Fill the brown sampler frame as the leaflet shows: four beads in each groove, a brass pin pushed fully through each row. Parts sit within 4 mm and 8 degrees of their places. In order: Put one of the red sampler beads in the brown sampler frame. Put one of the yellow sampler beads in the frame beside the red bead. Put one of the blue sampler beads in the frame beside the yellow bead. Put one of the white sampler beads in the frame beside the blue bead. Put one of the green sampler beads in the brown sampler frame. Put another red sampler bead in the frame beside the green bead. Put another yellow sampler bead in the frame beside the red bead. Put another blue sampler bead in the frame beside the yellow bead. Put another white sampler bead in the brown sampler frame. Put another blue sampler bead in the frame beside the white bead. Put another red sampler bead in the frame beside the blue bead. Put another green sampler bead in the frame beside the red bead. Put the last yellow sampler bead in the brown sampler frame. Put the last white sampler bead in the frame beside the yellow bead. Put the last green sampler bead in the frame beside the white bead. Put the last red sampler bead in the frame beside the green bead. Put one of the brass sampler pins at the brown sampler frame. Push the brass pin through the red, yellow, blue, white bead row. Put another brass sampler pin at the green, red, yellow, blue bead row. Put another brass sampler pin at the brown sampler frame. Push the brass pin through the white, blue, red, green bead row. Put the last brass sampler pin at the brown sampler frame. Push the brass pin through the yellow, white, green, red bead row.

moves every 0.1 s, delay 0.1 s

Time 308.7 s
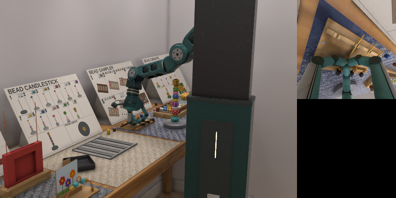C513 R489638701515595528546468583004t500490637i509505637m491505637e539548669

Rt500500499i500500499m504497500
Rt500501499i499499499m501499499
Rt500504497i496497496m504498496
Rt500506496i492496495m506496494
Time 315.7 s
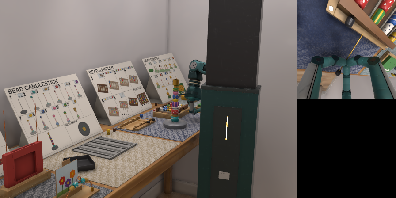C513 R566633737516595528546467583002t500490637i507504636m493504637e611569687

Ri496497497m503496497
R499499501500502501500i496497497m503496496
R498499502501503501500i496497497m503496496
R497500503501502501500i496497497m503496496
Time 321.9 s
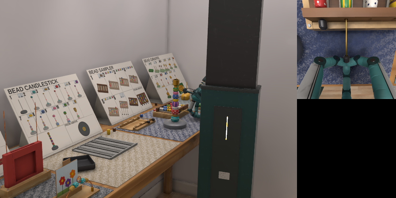C513 R566639735485599508586509551000t500493638i507504637m493504638e611569679

R497497502
R496496502t500515487m520488480
R496496501
R496497502
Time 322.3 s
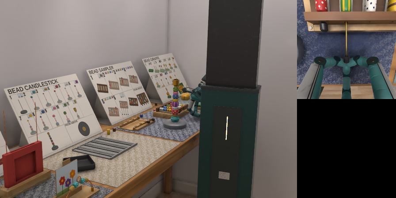C513 R564638736485599508586508551000t500494637i506504636m494503637e611569680

R496498503
R495499503
R495499503
R495499503
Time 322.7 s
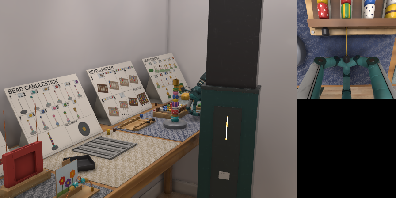C513 R563637737485599508586508551000t500494637i506504636m494503637e611569681

R495499503
R495499503
R495499503
R495500503
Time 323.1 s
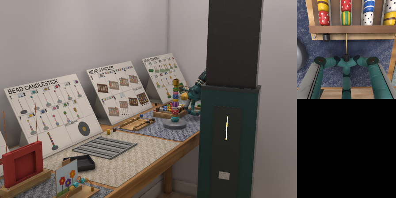C513 R561637738485599508586508551000t500494637i506504636m494503637e611569683

R495500502
R495499502
R495499503
R495500503
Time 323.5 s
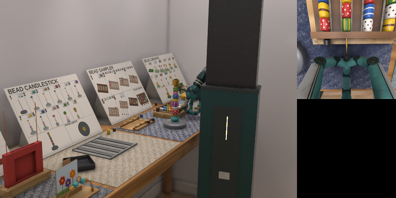C513 R558636739485599508586508551000t500494637i506504636m494503637e610569685

R495500503
R495499503
R495499503
R495499502
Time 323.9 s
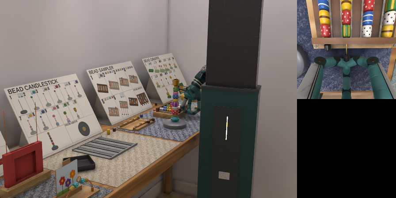C513 R556636741485599508586508551000t500494637i506504636m494503637e609569687

R495499502
R496499503
R496499503
R495498503
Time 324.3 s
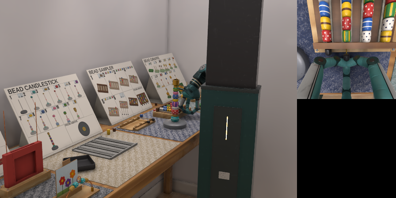C513 R554636742485599508586508551000t500494637i506504636m494503637e608570689

R495498503
R495498502
R496498502
hold
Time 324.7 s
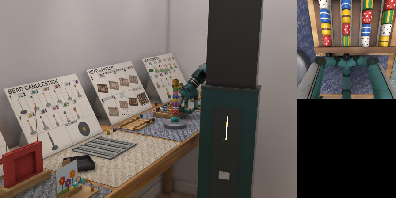C513 R552635743485599508586508551000t500494637i506504636m494503637e608570690

R499499501
hold
hold
R505498497
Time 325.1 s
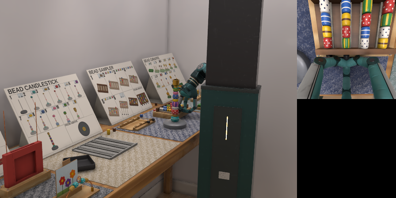C513 R551635743485599508586508551000t500494637i506504636m494503637e607570691

R510494494t500511490i486492486m516491485
R507488496t500500496i497498494m504498493
R499482499t500491499i506504499m493504498
R483479498502496496500t500489501i508505501m491505500
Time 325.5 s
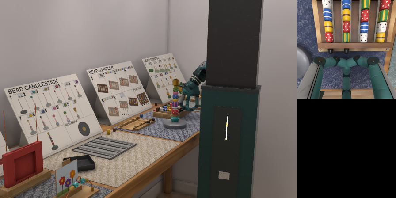C513 R554631742485599509586509551000t500493635i507504635m494504636e609570688

R468480494503491493500t500491502
R457488488504489491500
R451495484504489491500
R450498481504489492500
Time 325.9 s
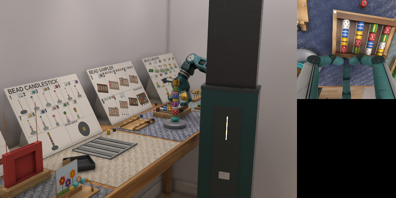C513 R537624738496599513577495563017t500483637i514508637m486508636e601569697

R451499479504489492500
R453500477504489492500
R454500475504489492500
R455500473504489492500
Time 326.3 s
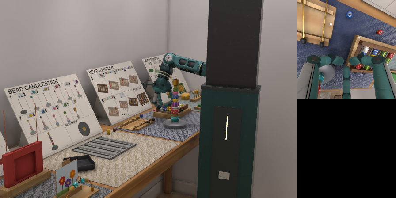C513 R519624729506598519566482573017t500483637i514508637m485508636e588567701

R456500471504489492500
R457503469504489492500
R460507470503489493500
R472514478501493496500
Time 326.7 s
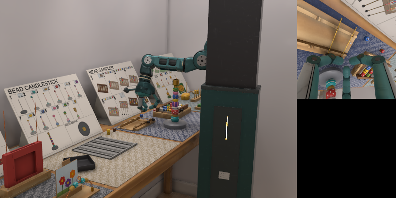C513 R500625717515595527550469581017t500483637i514508637m485508636e567559701

R485520488500498499500
R495518496
R499511500
R501505501
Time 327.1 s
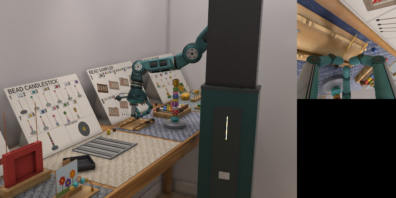C513 R494632712516594528546467582017t500483637i514508637m485508636e554551700

hold
hold
hold
hold
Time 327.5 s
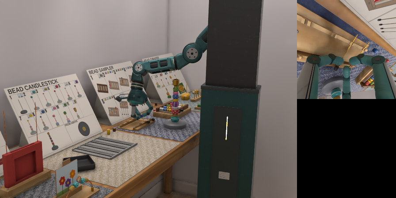C513 R494633713516595528546468583017t500483637i514508637m485508636e554551700

R502504498
R503509496
R503510496
R501509499
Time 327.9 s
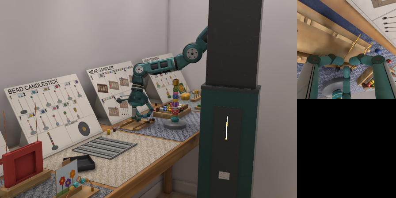C513 R495635712516595528546468583017t500483637i514508637m485508636e554551700

R500507500
R500504501
hold
hold
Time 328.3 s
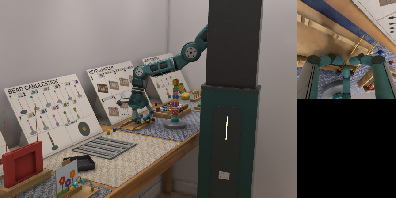C513 R495638712516595528546468583017t500483637i514508637m485508636e553550700

hold
Rt500506500i495497500m504497500
hold
hold
Rt500505500i495497500m505497500
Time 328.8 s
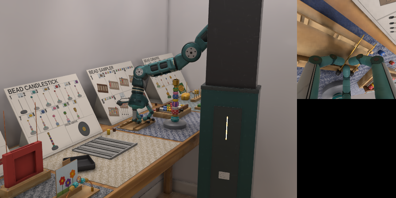C513 R495638712516595528546468583010t500487637i511507637m488507637e553550700

Rt500505500i495497500
Ri495497500m504497500
Rt500499499m505497499
Rt500502498i496498497m504498497
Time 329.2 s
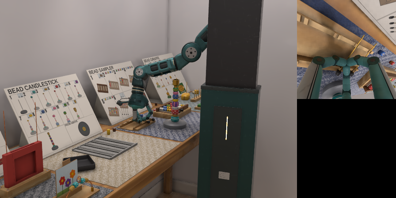C513 R495638712516595528546468583002t500491637i507504638m491505638e553550700

Rt500505496i493496494m506496494
Rt500509495i490494491m509495491
R500494500t500508495
R500484500
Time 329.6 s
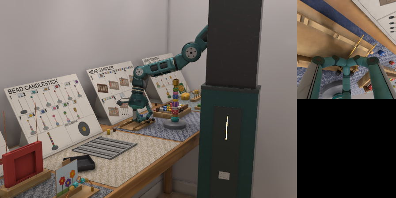C513 R495638712516595528546468583000t500491637i506504637m493504637e553550700

R504474503t500506497i493496495m506496495
R511469510t500504497i495497496m505497496
R522473519
R532483528
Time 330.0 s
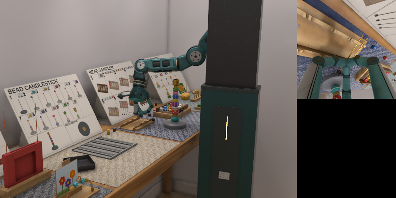C513 R497628713515595528546468583000t500491637i506504637m493504637e560555700

R539492533
R541496534
R543498532
R543498530
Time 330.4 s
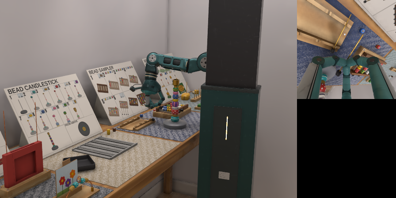C513 R512623726515595528546469583000t500491637i506504637m493504637e574562703

R545499526
R548500523
R550501519
R550502514
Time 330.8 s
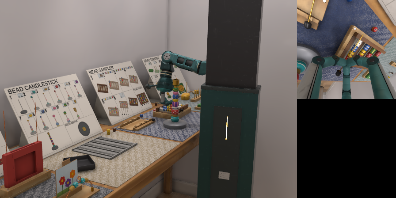C513 R532622738515595528546469583000t500491637i506504637m493504637e588567703

R551503511
R551503509
R551505507
R551507506
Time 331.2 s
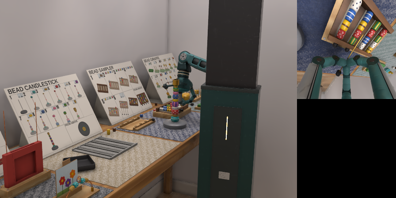C513 R557624743515595528546469583000t500491637i506504637m493504637e604569694

R541513505
R521521504
R505521503
R498514503
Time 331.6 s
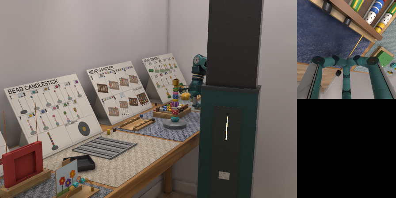C513 R571629745515595528547469583000t500491637i506504637m493504637e608570690

R497507502
hold
hold
hold
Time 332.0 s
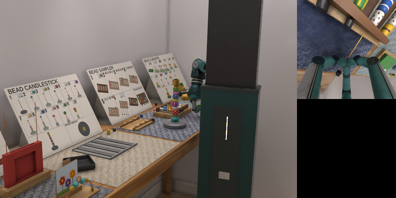C513 R570633745516595528546468583000t500491637i506504637m493504637e608570690

hold
hold
R499499501
R498498502
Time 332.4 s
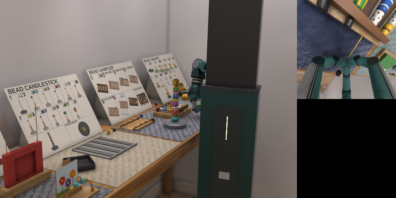C513 R570633745515595528546468583000t500491637i506504637m493504637e608570690

R497498503
R497499503
R496500502
R496500502
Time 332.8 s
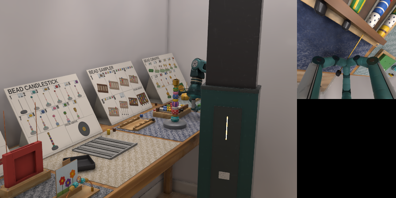C513 R569632747515595528546468583000t500491637i506504637m493504637e607570691

R496500502
R496500502
R495500502
R495500503
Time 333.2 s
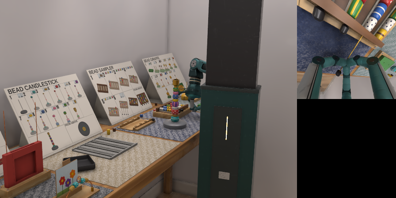C513 R567632747516595528546468583000t500491637i506504637m493504637e606570693

R495500503
R495500503
R495500503
R495500503
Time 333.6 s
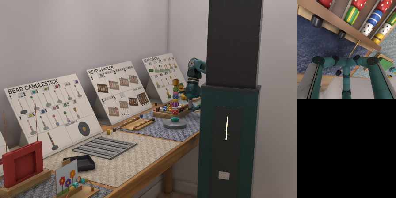C513 R565633749516595528546468583000t500491637i506504637m493504637e604569695

R495499503
R495499503
R495500502
R495500503
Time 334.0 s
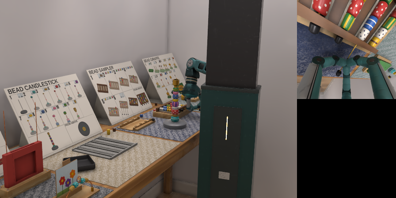C513 R563632750516595528546468583000t500491637i506504637m493504637e603569697

R495500503
R494500503
R495500503
R495500503
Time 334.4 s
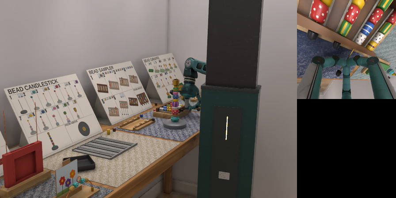C513 R561632751516595528546468583000t500491637i506504637m493504637e601569698

R495499503
hold
hold
hold
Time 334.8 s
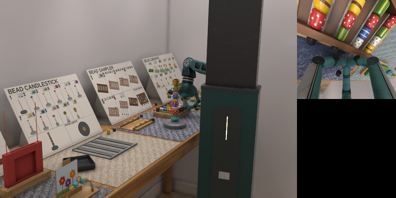C513 R559632752516595528546468583000t500491637i506504637m493504637e600569700

Rt500503497i496498496m504498496
Rt500499499i501501498m499500498
Rt500494500i506504499m494503499
Rt500492501i508505500m493504500
Rt500493501i508505500m493504501
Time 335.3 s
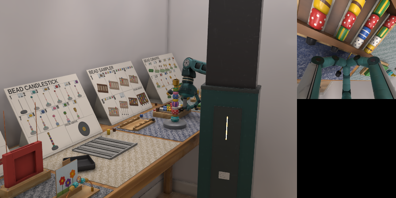C513 R559632752516595528546468583003t500490636i508505636m492505636e600569700

Ri504503501m496502501
Ri502501500
hold
R500498499
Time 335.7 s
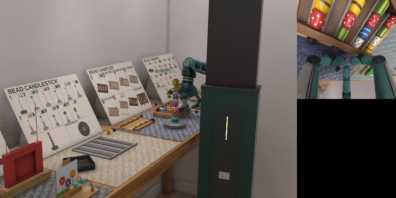C513 R559632752515595528546468583018t500483637i515509637m485509637e600569700

R500494498
R501491498
R503488499
R504490500
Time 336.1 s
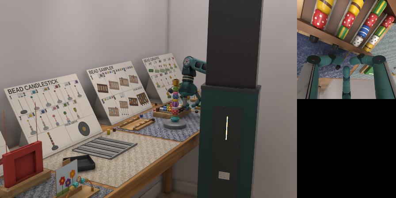C513 R559629752515595528546468583018t500483637i515509636m485509637e601569699

hold
hold
hold
R508502493498505504500t500506500i496498500m505497500
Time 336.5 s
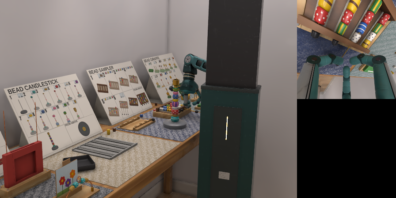C513 R560628752515595528546468583018t500483637i515509636m485509637e601569699

R517504486496511508500
R524506483495513510500i496498500
R526507485495513511500t500505500i496497500m505497500
R521512489495513511500t500505500i496497500m505497500
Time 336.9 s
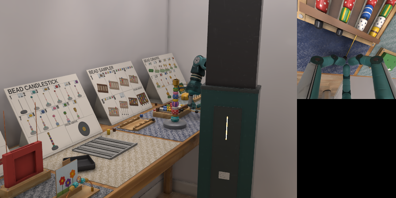C513 R567630746508598520562479576008t500488637i511507636m490506637e606570692

R514517493495513510500t500505500i496497500m505497500
R508519497495513510500t500505500i495497500m504498500
R502518500495513510500t500504499i495497500m504498499
R497512503495513510500t500504497i497498497m505497496
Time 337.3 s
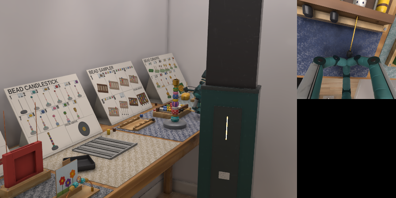C513 R572637743495599513578496563000t500493638i508504638m493504639e609569685

R495505505495512509500t500505496i496498496m506496495
R496500503497507506500
R498499501t500505497
Rt500507495i493496495m509495493
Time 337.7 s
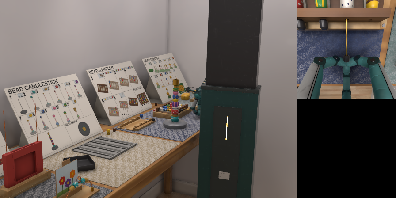C513 R570639744485599508585508551000t500493638i507504637m493504638e608569686

Rt500512491i486492489m516491487
Rt500517486i481489482m522487479
R499499501t500514488i483490484m519489482
R497497502t500514489
